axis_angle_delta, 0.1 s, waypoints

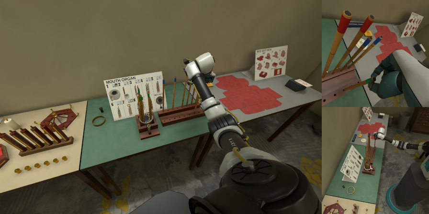R 495 -614 294, 0 0 -100, 40 -92 0, 0, tips 15 35 124, 17 57 125, 7 43 70, -10 40 62, -21 39 56. Base. Head -32 44. Camera 61 -50 762, 61 -38 -70, -53 -85 0

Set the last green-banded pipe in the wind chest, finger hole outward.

position: 0.9 1.6 5.1; rotation: -0.19 0.69 0.69 0.5; thumb: 0.1 1.0 -0.3; index: 0.1 -0.8 -0.3; middle: 0.0 0.0 -0.4; ring: 0.0 0.1 -0.4; little: 0.0 0.0 -0.3
base: -0.1 0.1 0.0
head: 0.1 -0.5
